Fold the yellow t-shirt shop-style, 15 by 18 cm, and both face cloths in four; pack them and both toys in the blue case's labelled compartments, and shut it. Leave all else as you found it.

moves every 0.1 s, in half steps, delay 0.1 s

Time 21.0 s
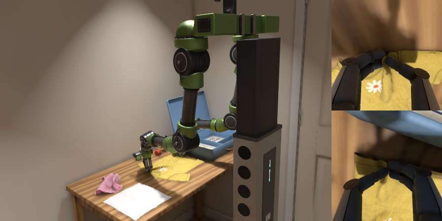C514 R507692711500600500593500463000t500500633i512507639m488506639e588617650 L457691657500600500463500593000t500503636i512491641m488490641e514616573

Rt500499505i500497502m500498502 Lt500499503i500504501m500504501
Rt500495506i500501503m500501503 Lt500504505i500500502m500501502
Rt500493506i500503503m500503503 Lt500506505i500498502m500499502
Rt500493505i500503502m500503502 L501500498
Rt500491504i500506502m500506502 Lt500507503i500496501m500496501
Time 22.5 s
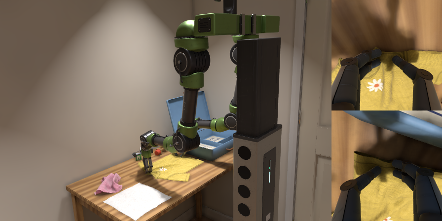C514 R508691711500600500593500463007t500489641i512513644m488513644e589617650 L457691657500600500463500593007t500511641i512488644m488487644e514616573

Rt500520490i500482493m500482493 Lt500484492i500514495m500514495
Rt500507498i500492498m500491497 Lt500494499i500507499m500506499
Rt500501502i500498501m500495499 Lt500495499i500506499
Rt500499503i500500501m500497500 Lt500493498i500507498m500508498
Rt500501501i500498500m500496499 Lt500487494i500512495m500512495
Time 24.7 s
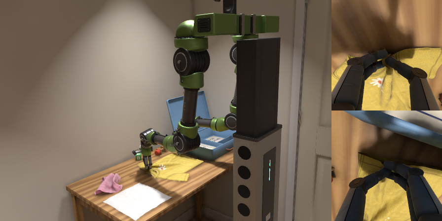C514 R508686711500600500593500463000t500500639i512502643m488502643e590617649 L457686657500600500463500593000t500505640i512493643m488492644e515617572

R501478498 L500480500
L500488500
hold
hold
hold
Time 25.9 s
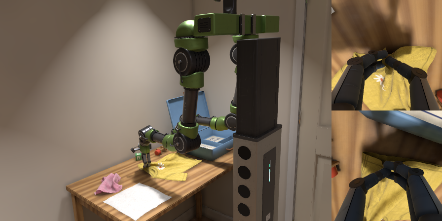C514 R505683708500600500593500463000t500500639i512502643m488502643e589617649 L454683654500600500463500593000t500505640i512493643m488492644e515617571

R476512473 L475512470
R478518473 L476518473
R482522476 L478520475
R486522482 L484518481
R489518487 L489514487
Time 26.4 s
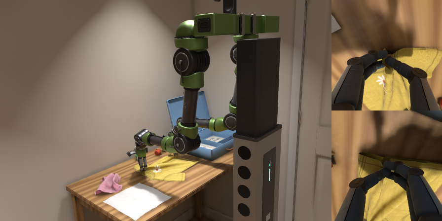C514 R500687703500600500593500463000t500500639i512502643m488502643e587617649 L449687649500600500463500593000t500505640i512493643m488492644e514617570

R496510493 L494510492
hold
hold
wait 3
Rt500510494i500491495m500491495
Rt500491503i500507501m500507501
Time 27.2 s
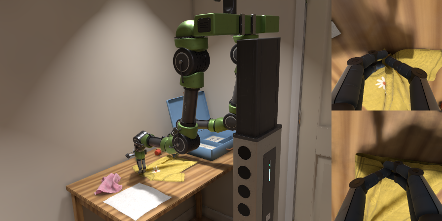C514 R499688702500600500593500463000t500500639i512502643m488502643e587616649 L448688648500600500463500593000t500505640i512493643m488492644e514617570

Rt500478506i500519503m500519503
Rt500477506i500520503m500519503
Ri500515503
hold
hold
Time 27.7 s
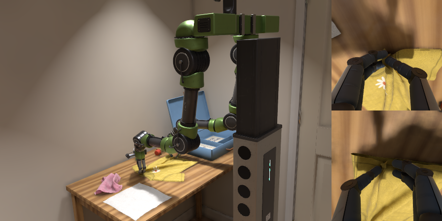C514 R499688702500600500593500463027t500478645i512522646m488521646e587616649 L448688648500600500463500593000t500505640i512493643m488492644e514617570

R500498500
R500490500
R498480501t500499500m500501500
R494470507
R489468511t500498500i500502500m500502500
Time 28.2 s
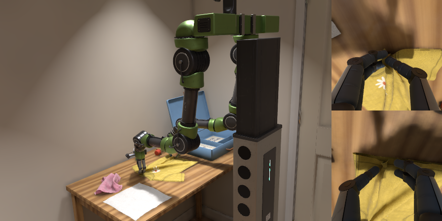C514 R499686703500600500593500463030t500476645i512523647m488523646e587616649 L448688648500600500463500593000t500505640i512493643m488492644e514617570

R481472518
R475478524m500502500
R475486524
R478490521
R489496511
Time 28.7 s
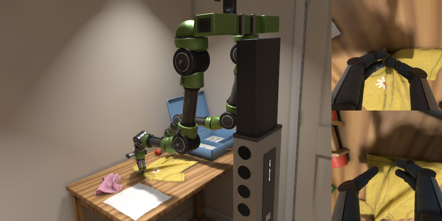C514 R494682707500600500593500463034t500474645i512525647m488525647e582615653 L448688648500600500463500593000t500505640i512493643m488492644e514617570

hold
hold
hold
hold
R494502500
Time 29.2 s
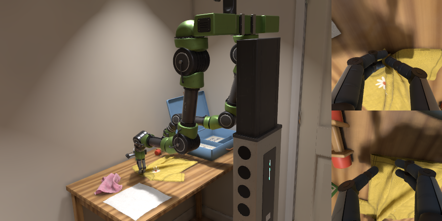C514 R493681708500600500593500463034t500474645i512525647m488525647e581615653 L448688648500600500463500593000t500505640i512493643m488492644e514617570

R485506502500498500500
R476512504500496500500
R474516505500494500500
R476522506500494500500
R480524505500494500500
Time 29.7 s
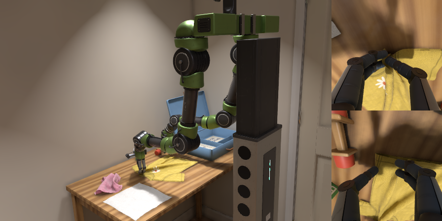C514 R489685709500600500594500465034t500474645i512525647m488525647e576614656 L448688648500600500463500593000t500505640i512493643m488492644e514617570

R487526503
R491528502
R496526501
R499520502
R500512500
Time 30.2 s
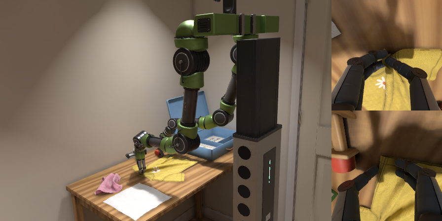C514 R486690710500600500594500467034t500474645i512525647m488525647e573612658 L448688648500600500463500593000t500505640i512493643m488492644e514617570

hold
R502504499
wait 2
Rt500502500i500498500m500499500
R505506497t500509497i500493498m500493498
R507506498t500502500i500499500m500499500
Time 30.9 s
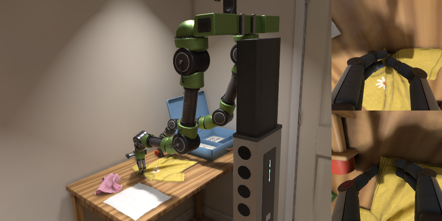C514 R486691710501600500594500467033t500475645i512525646m488525646e573612658 L448688648500600500463500593000t500505640i512493643m488492644e514617570

R507504496t500511497i500492498m500491498
R507502496t500520491i500484495m500483495
R509502496t500531483i500475490m500475490
Rt500525486i500478491m500478491
R507500498t500516492i500484494m500484494
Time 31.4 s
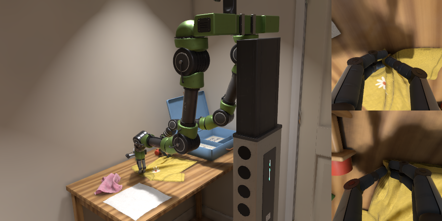C514 R487691709500600500594500467000t500496637i512509641m488509641e574613657 L448688648500600500463500593000t500505640i512493643m488492644e514617570

R507498496
R509498496i500484494
Rt500517490i500482492m500483492
R507500498t500518490m500482492
R507500498
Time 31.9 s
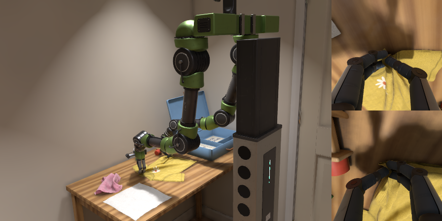C514 R489691709500600500594500467000t500496638i512508643m488508643e575613657 L448688648500600500463500593000t500505640i512493643m488492644e514617570

R507500498i500482491m500482491
R507500498t500519489i500481491
R507500498m500481491
hold
Rt500520488m500481490
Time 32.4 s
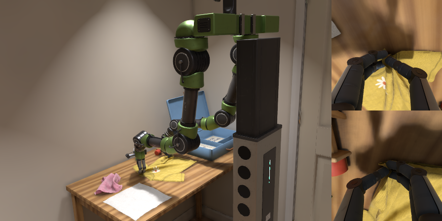C514 R490691709500600500594500467000t500496639i512507644m488508644e576613656 L448688648500600500463500593000t500505640i512493643m488492644e514617570

Ri500481490m500481490
R502500499
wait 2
R505486495 L503486497
R510470492501498502500 L506472493501500502500
R513450489503498503500 L509452490503498503500
R518434486503500505500i500480490 L512440487505498505500
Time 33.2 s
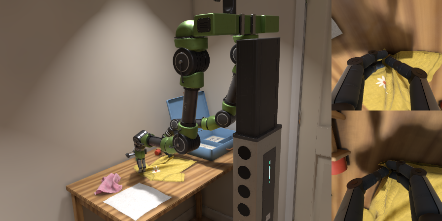C514 R491689708500600500595500467000t500496640i512507644m488508644e579614654 L449686647499600500463500593000t500505640i512493643m488492644e516617568

R519424484503500505500 L514434487505500505500
R519422484503500505500 L512432487505500505500
R518424486505500504500m500480490 L511432489505500505500
R518424486505500504500 L511432491505500505500
R518424486505500504500t500521487 L511432491507500506500
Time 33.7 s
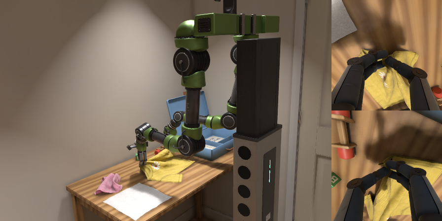C514 R494673705496600504594505467000t500496640i512507644m488507644e586616650 L451671645495600504463494593000t500505640i512493643m488492644e520617563

R519422484503500505500 L511430491507500506500
R519422482505500505500m500480489 L509430490507500506500
R520422481505500505500 L511430491505500505500
R522424481507500506500 L508430492507500506500
R521424483507500506500 L508430492507500506500
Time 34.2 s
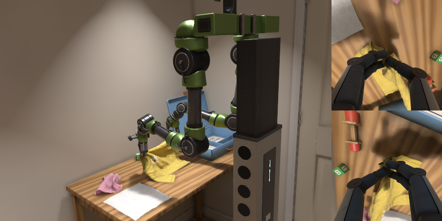C514 R498656702492599507594510468000t500496640i512507644m488507644e591617646 L453657643491599509463489592000t500505640i512493643m488492644e524617560

R521424483507500506500 L508432492506500508500
R519422484505500505500 L508432494506500508500
R517424484505500505500 L505432495507500506500
R514422487507500506500 L502430499505500505500
R509422490507500506500 L497428503505500505500
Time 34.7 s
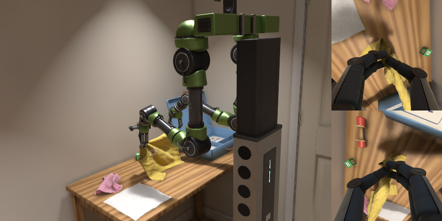C514 R502640699487599512594516468000t500496640i512507644m488507644e594617644 L454642642486598514464482591000t500505640i512493643m488492644e525617559

R505422495507500506500 L492426508505500505500
R499418502505500505500 L486424513505500505500
R494412507505498505500 L483424516505500505500
R489408511505498505500 L478428521505500505500
R483410516505498505500 L475434524505500505500
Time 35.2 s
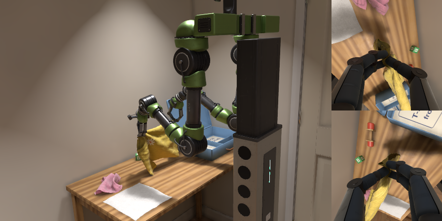C514 R502622699483597516593521470000t500496640i512507644m488507644e589617647 L451626645482597517465477591000t500505640i512493643m488492644e519617565

R480422519507498506500 L472450527505500505500
R475434522 L472464527
R472454526505500504500 L469478531503500503500
R469470531503500503500 L464484534
R463486537503500503500 L458490538
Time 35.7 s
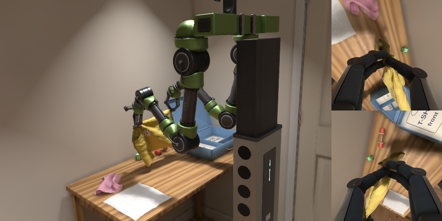C514 R496607704479596520592526471000t500496640i512507644m488507644e579615654 L445617651479596520466474590000t500505640i512494643m488492644e511616573

R455490544 L455492542501500502500
R446494552501500502500 L450494546
R441494554501500502500 L447496548
R447496550 L455498542
R458496538 L466498532502500501500
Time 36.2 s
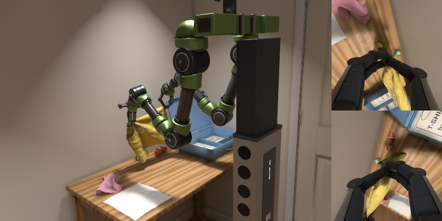C514 R485606714478595520592527472000t500496640i512507644m488507644e569611661 L434616661478595520466473590000t500505640i512494643m488492644e502613582

R477498523 L481496518
hold
L500496500501500502500
R503496497501500502500
R502498499
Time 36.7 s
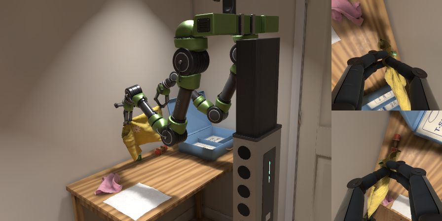C514 R481606718478595521592527472000t500496640i512507644m488507644e567609663 L430616664478595521466472590000t500505640i512494643m488492644e501612584

L502500499
hold
hold
hold
hold
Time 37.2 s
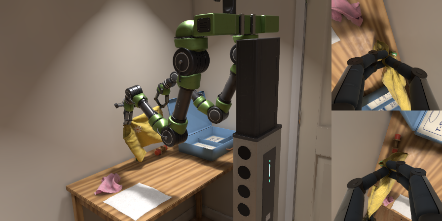C514 R481606718477595521592528472000t500496640i512507644m488507644e567609663 L430616664477595521466472590000t500505640i512494643m488492644e501612584

hold
hold
R502498499
hold
hold
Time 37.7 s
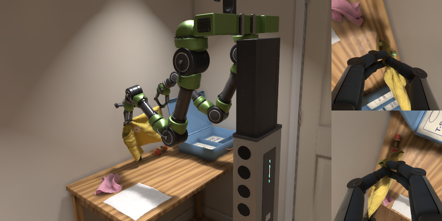C514 R481606718477595521592528472000t500496640i512507644m488507644e567609663 L430616664477595521466472590000t500505640i512494643m488492644e501612584

hold
hold
hold
hold
hold
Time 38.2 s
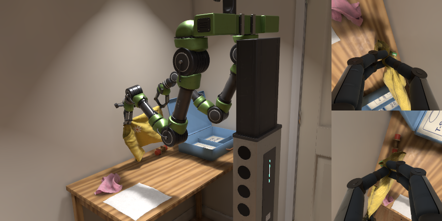C514 R481606718477595521592528472000t500496640i512507644m488507644e567609663 L430616664477595521466472590000t500505640i512494643m488492644e501612584

hold
hold
R508506492 L508504492
R517514484 L517512484
R530526473 L528524474
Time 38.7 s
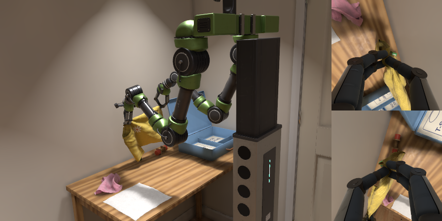C514 R481606718477595521592528472000t500496640i512507644m488507644e568610662 L431616664477595521466472590000t500505640i512494643m488492644e502613582

R538532467 L536532468
R542538462 L539536465
R542540462 L539538463
R539542463499498498500 L537538464499500498500
R539542465 L537540464
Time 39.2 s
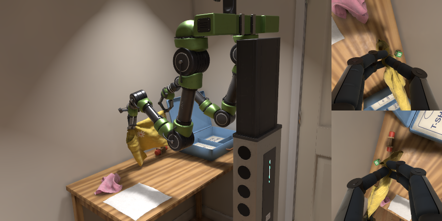C514 R489614711477595521592528472000t500496640i512507644m488507644e579615654 L438624657477595521466472590000t500505640i512494643m488492644e511616574

R537544464499498498500 L536540466
R539544465 L536542466
R539544463499498498500 L538542467499500498500
R539544465 L536542466
R537544464499498498500 L536542466
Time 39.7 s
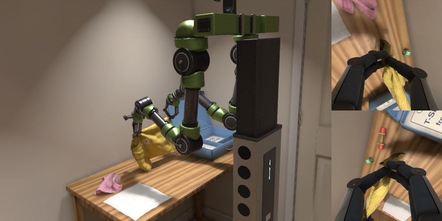C514 R497624703479596520593526473000t500496640i512507644m488507644e590617646 L445633650479596520466473590000t500505640i512494643m488492644e519617564

R536546466 L536542466498500499500
R537546464 L536544466
R539546465499498498500 L536544466498500499500
R539544465 L536544466499500498500
R536544466 L536542466
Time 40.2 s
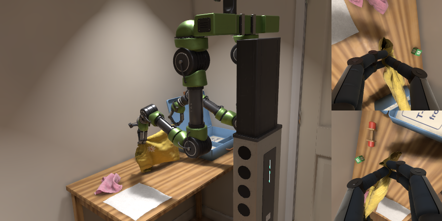C514 R505634696480596519593525474000t500496640i512507644m488507644e602617639 L453642643480596519465475590000t500505640i512494643m488492644e528617555

R536546466499500498500 L534542468499500498500
R536548466 L534544468
R539546465499498498500 L534544468498500499500
R539546465499498498500 L536544466498500499500
R539546465497496497500 L536544466497500497500
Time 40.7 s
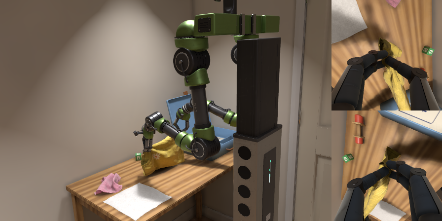C514 R512644689481597518594523474000t500496640i512507644m488507644e614616633 L460652636481596518465476591000t500505640i512494643m488492644e536615547

R536546466497496497500 L536544466
R536546466497496497500 L534544468497500497500
R536546466495498495500 L534544468497500497500
R537546464495498495500 L534544468497500497500
R536546466495496495500 L534542468497500497500
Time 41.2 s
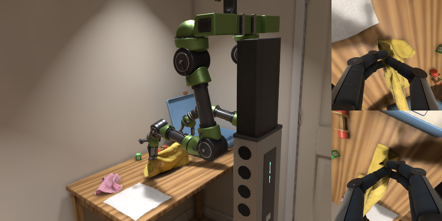C514 R520654682484597515595520476000t500496640i512507644m488507644e623613629 L468662629483597516465479591000t500505640i512494643m488492644e542613540

R537546464497496495500 L534544468497500495500
R536546466497496495500 L534544468
R536546466497498495500 L534544468497500497500
R536546466495498496500 L534544468497500497500
R536546466495496496500 L534544468497500497500
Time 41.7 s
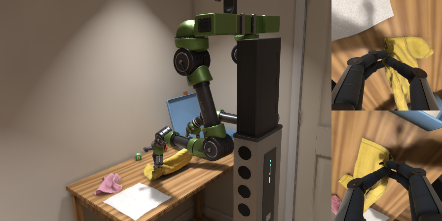C514 R528664674487598512596515478000t500496640i512507644m488507644e631611626 L475671622485598514464482592000t500505640i512494643m488492644e546610534

R536546466497496495500 L534546468497500497500
R536546466497496495500 L534546468497500497500
R534546466497496495500 L533546470497500495500
R534546466495496495500 L533544470497500495500
R534546468 L531544469
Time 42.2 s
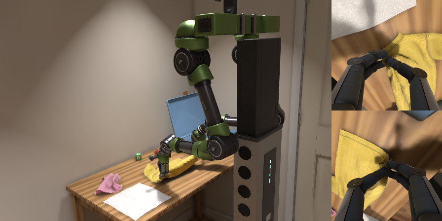C514 R536675667490599509597512480000t500496640i512507644m488507644e637608625 L482681616488599511464485592000t500505640i512493643m488492644e550608529

R528538473497498497500 L528536474497500497500
R522530479497498497500 L520528481
R511516489 L511514491
hold
hold
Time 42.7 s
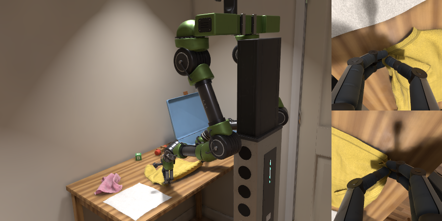C514 R541681662492599507598509481000t500496640i512507644m488507644e640606626 L487688611490599510464487592000t500505640i512493643m488492644e551606527

hold
hold
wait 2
R494504507 L501500498
R487508511 L502502499501500502500
R481516518499500498500 L503502497503500503500
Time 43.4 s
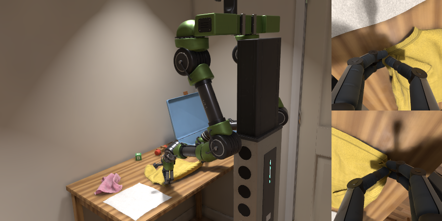C514 R540682663492599507598509481000t500496640i512507644m488507644e639607626 L487688611490599510464487592000t500505640i512493643m488492644e551606527

R478520519497500495500 L503502497505500505500
R479526517494500492500 L504502495505500505500
R481526516490500491500 L503502497505500505500
R489524511490500491500 L503502497505500505500
R494518507492500492500
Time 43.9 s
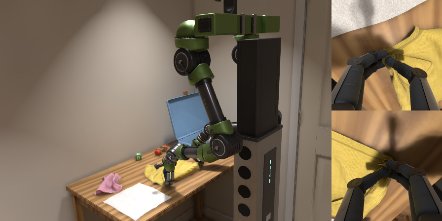C514 R536687666498600502598503481000t500496640i512507644m488507644e630611627 L488688611486598513464483592000t500505640i512493643m488492644e552605525

R497510503 L502500499
L502500499502500501500
hold
hold
hold
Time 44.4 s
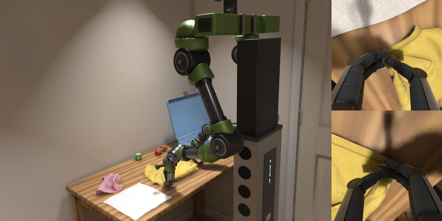C514 R536689667500600500598500481000t500496640i512507644m488507644e628612627 L488689610485598514465481592000t500505640i512493643m488492644e552604524

R498500501t500519489i500482491m500482491 L501498498t500480488i500518491m500518491
R496498501t500517491i500484492m500484492 L501498496t500482490i500517492m500517492
R494498500t500511495i500489495m500489495 L502498494t500488494i500511495m500512495
R494498500t500497502i500501500m500501500 L502498494t500502501i500498500m500499500
R494498500t500485505i500510502m500510502 L504498495t500513505i500489503m500490503
R493498502t500485505m500509502 L504496495t500514505i500488503m500490503
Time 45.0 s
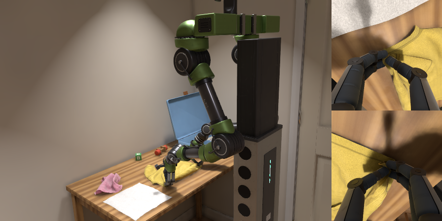C514 R534688667500600500598500481000t500495641i512509645m488509645e627612628 L488688609485598514464481592000t500507641i512492644m488491644e553604524

R494498500t500481504i500514502m500514502 L504498493t500517504i500485502m500486502
R494498500t500490502i500508501m500508501 L502498492t500509502i500491501m500492501
R494498500t500495500m500505500 L502498492t500504500i500496500
R494496500 L504494495m500499500
R496486501t500501500 L504480495
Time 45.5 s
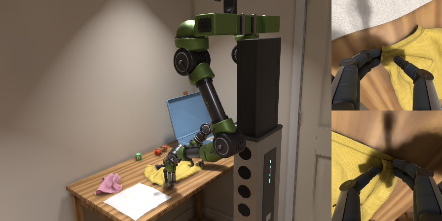C514 R533688667500600500598500481028t500476646i512522647m488522647e626612629 L489688608485598514464481592028t500523646i512478647m488478647e555603523

R498472501 L501462498
R500456500 L498444501498498499500
R500450500 L494438507497498497500
R496452505500502500500 L486440521495500495500
R488462513500504500500 L472448540493500494500
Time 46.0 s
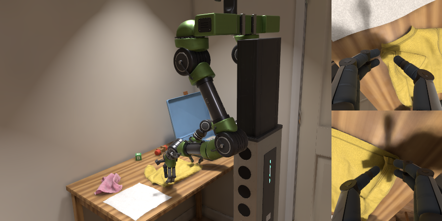C514 R532681667500600500598500481028t500477646i512522647m488522647e627612628 L488678608486598513464482592028t500523645i512478647m488478647e555602522

R476470527500506500500 L458456563493500494500
R463476536500506500500 L448462577494500492500
R454478546500506500500 L443468588494500492500
R449482550500506500500 L440476591492500492500t500501500i500499500m500499500
R448486552500506500500 L443484588492500492500
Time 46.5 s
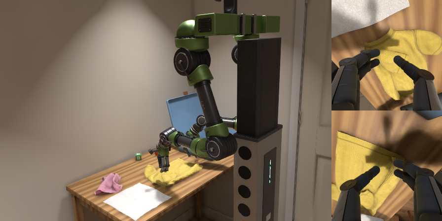C514 R526675674500600500597500477028t500477646i512522647m488522647e619615631 L479670623491599509463489592028t500523645i512478647m488478647e542612536

R449492548500506500500t500499500i500501500m500501500 L448492583493500494500t500502500i500498500m500498500
R455498544 L452498576495500495500t500502500m500498500
R458502540500504500500t500498500i500502500m500502500 L455502575495500495500t500503500i500497500m500497500
R458506538500504500500 L455504575495500495500
R456510538t500498500i500502500m500502500 L456508577495500495500t500503500i500497500m500497500
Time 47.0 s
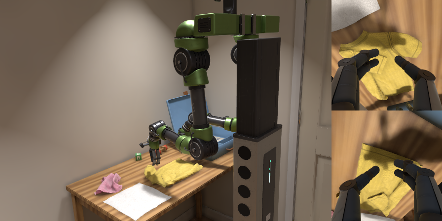C514 R515674684500600500596500473030t500476646i512523647m488523647e606617637 L467669640496600503463495593034t500526645i512475647m488475647e527617555

R456514540500504500500 L456514577497500495500
R458518538 L457518575497500495500t500502500i500498500m500498500
R464518532 L464518563497500497500
R473514522502502501500 L475514547
R487508511 L487508525
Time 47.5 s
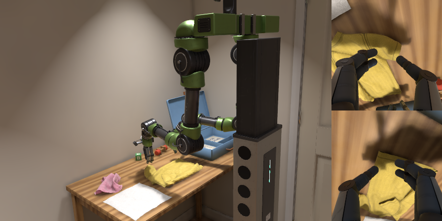C514 R506678692500600499596499471033t500474646i512525647m488525647e596617643 L458673656500600500463500593039t500529645i512473647m488473647e516617571

L495502511500500500500
hold
hold
hold
R499504498 L501506502
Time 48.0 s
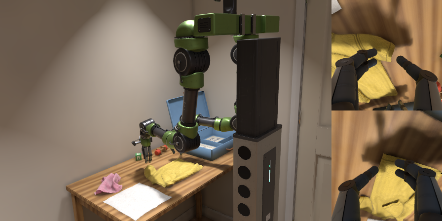C514 R505678693500600500596500471033t500474646i512525647m488525647e596617643 L457673658500600500463500593039t500529645i512472647m488472647e514616572

R499510498 L501516504500502500500
R497518495500502500500 L500526506
R497524495 L500532508500504500500t500499500
R497528495 L499538510502504501500
R499528496500502500500 L500540508502504501500
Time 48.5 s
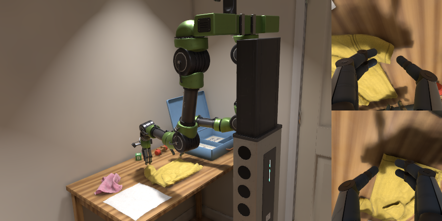C514 R504682693500600500595500470033t500474646i512525647m488525647e595617643 L457678660500600499464501593039t500529645i512472647m488472647e513616574

R501528496 L501540504
R501528498 L502540501500502500500
R501528498 L502540499
R501528498 L501538498
R501522498 L501532498
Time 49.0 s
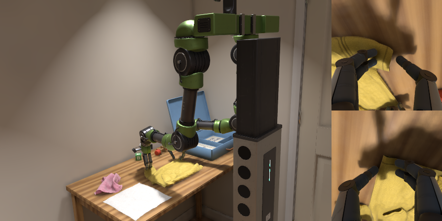C514 R504688692500600500595500469033t500474646i512525647m488525647e594617644 L457687661500600500466500594039t500528645i512472647m488472647e512616575

R500518500 L501524498
hold
L502506499i500501500
R502504499
Ri500501500
